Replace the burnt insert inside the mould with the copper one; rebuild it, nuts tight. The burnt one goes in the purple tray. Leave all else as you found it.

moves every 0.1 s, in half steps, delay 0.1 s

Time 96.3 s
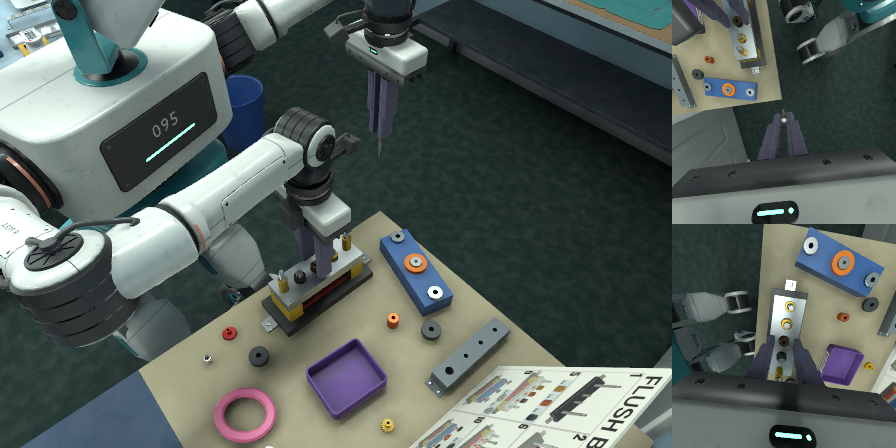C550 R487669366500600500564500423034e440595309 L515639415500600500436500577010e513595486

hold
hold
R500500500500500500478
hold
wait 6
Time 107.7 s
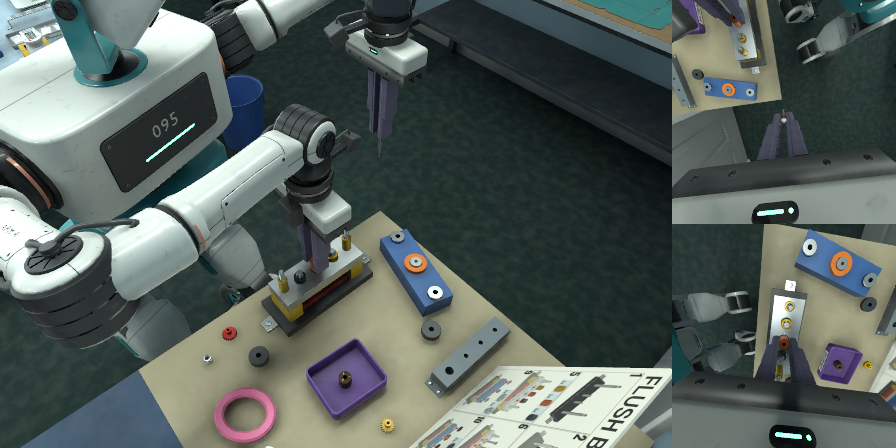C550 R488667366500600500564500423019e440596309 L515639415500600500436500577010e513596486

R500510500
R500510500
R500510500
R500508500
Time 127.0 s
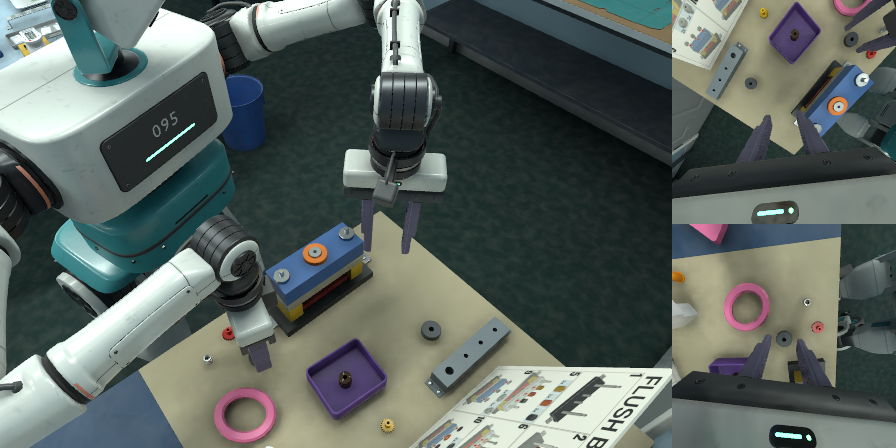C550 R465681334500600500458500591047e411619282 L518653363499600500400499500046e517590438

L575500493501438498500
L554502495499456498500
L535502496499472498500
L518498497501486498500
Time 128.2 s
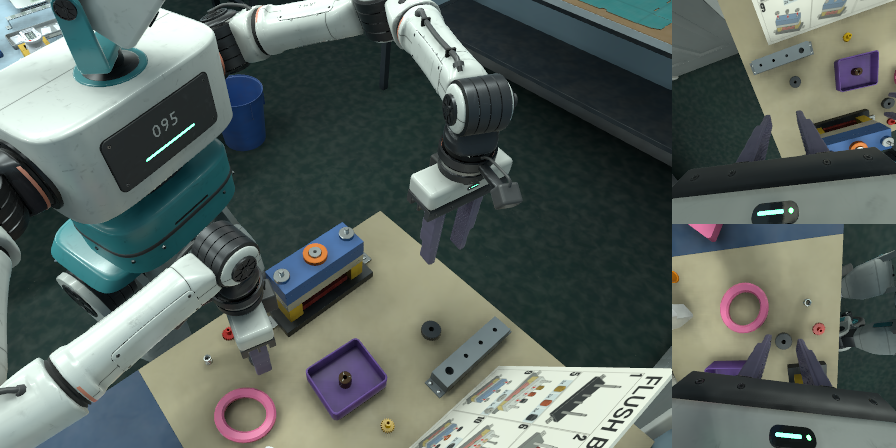C550 R465684334500600500458500591047e411621282 L537653362500600501413500450046e516592433

R500520500
R500514500
hold
hold
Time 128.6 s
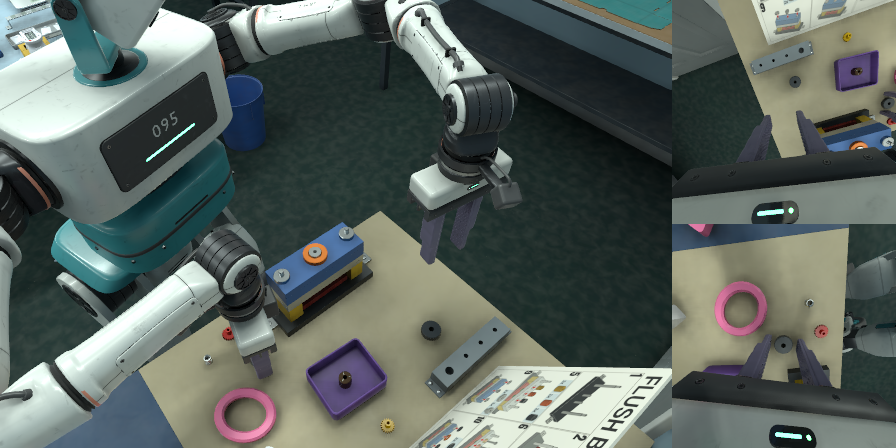C550 R465688334499600500458500591047e410622282 L537653362500600501413500450046e516592433

R500498500500500500475
hold
hold
hold
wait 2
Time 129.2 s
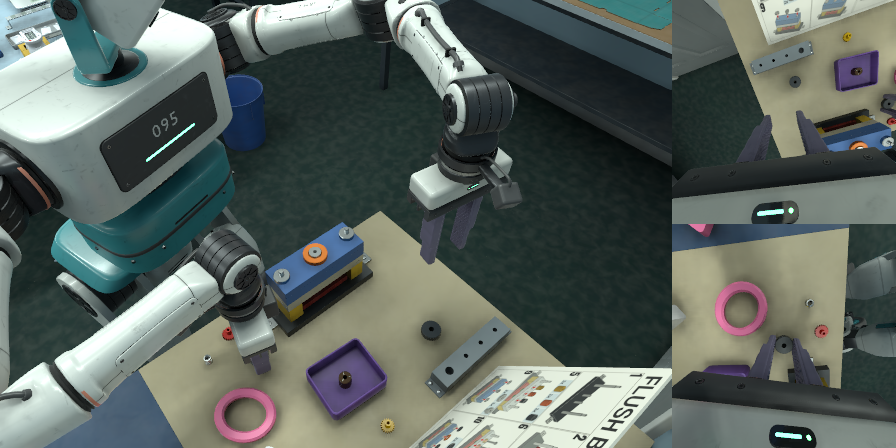C550 R465688334500600500458500591031e410622282 L537653362500600501413500450046e516592433

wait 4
R502500499
hold
hold
hold
R500484500
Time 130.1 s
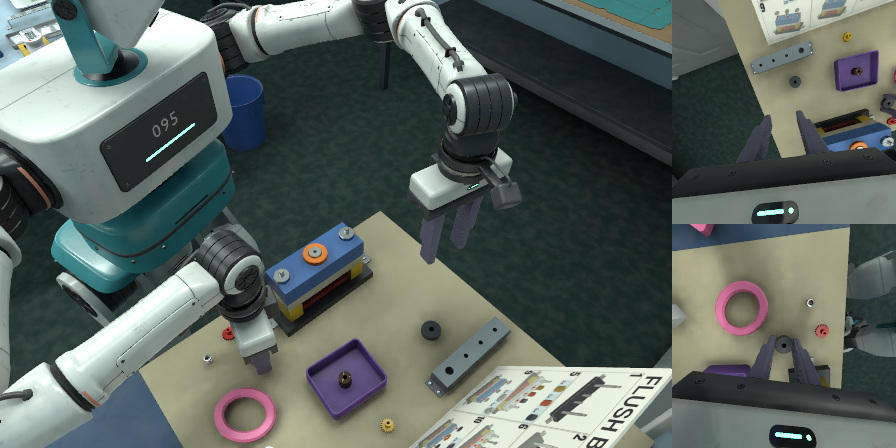C550 R465688334499600500458500591030e411622282 L537653362500600501413500450046e516592433

R500464500e499476498
R500444500
R500432500
R500428500
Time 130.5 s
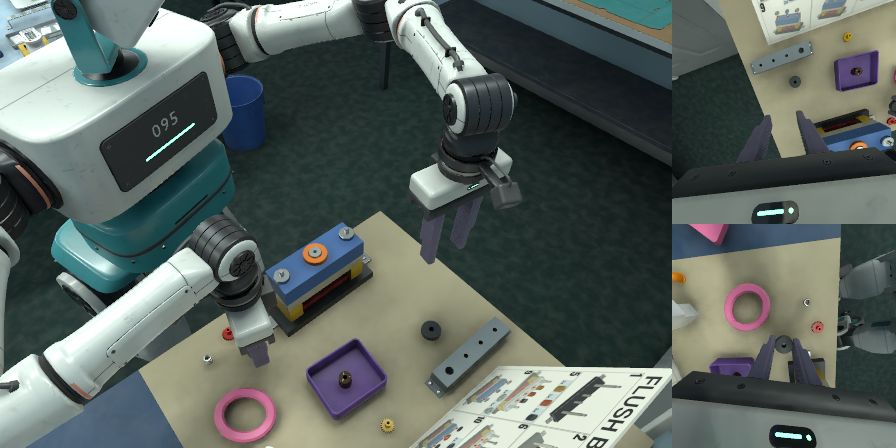C550 R465679334500600500458500591030e411618282 L537653362500600501413500450046e516592433

R500428500
R499428502
R502430507500498500500
R510434522500494500500
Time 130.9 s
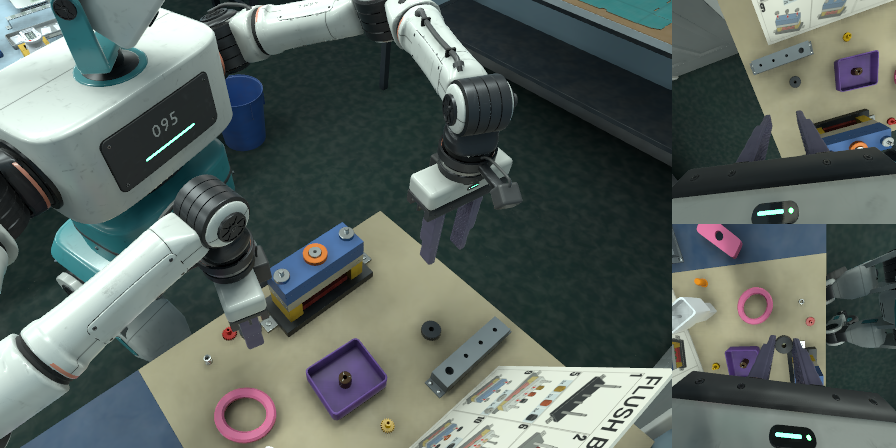C550 R465663334500600500458500591030e411611283 L537653362500600501413500450046e516592433

R518442537500490500500
R530462561498486499500e554466535
R537480578500482500500
R534494575500482500500
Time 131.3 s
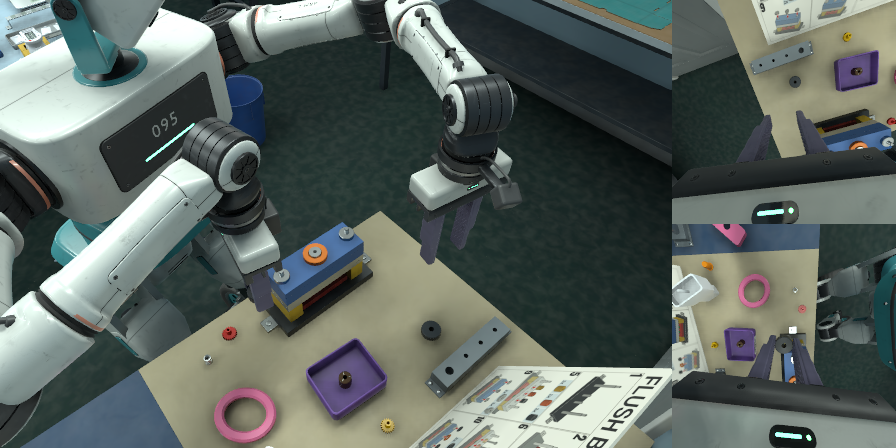C550 R470652345500600500450500587030e420603288 L537653362500600501413500450046e516592433

R528506561501486498500
R516518536501492498500
R508526515
R503518505
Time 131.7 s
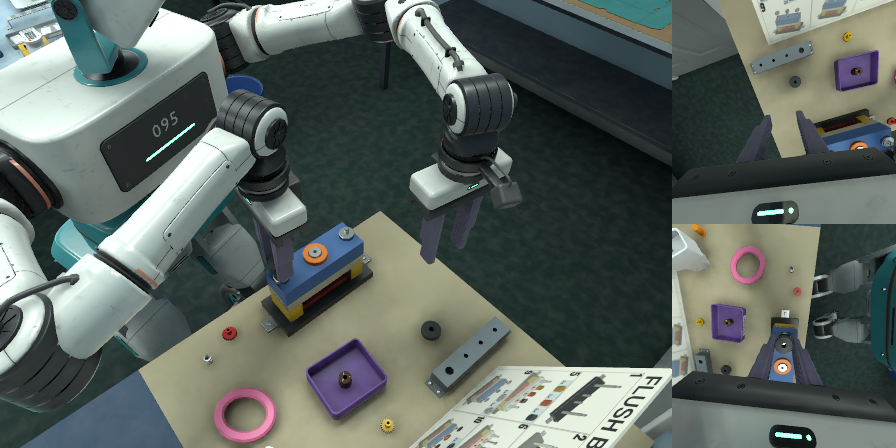C550 R475654355500600499443500582030e431602297 L537653362500600501413500450046e516592433

hold
R500500500
hold
hold
R499504498
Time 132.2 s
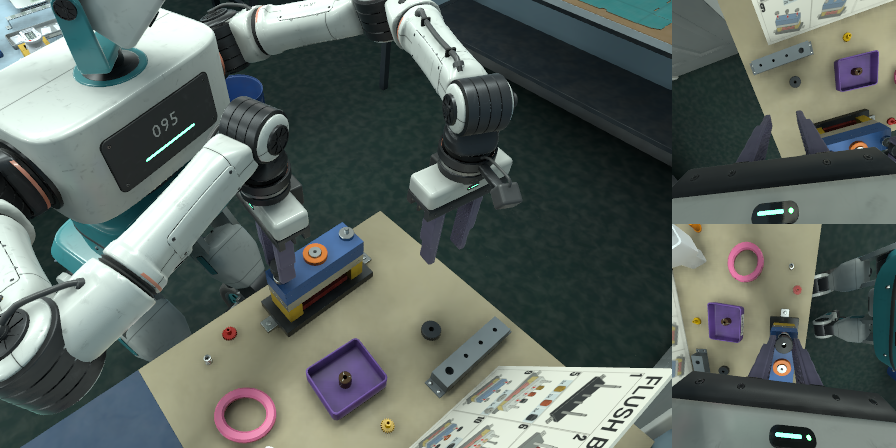C550 R475656356500600500443500582030e431604297 L537653362500600501413500450046e516592433

R499508498
R500510500
R500510500
R500508500500498500500
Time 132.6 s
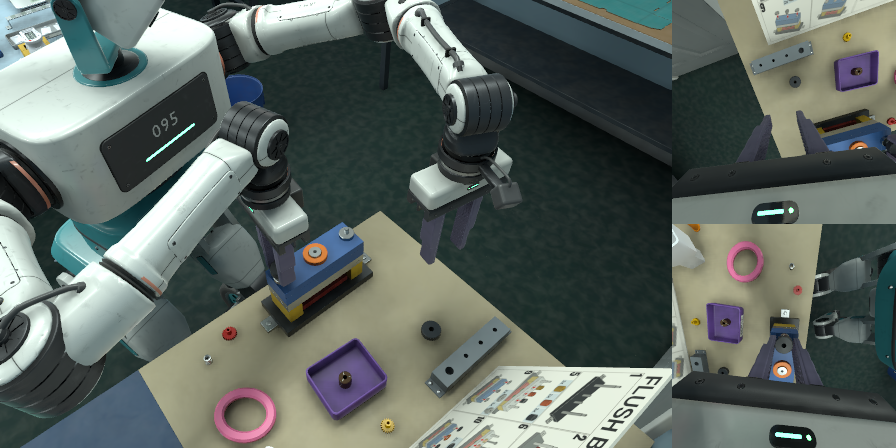C550 R475658356500600500443500582030e431604296 L537653362500600501413500450046e516592433

hold
hold
R500504500500548500500
R500504500500596500500
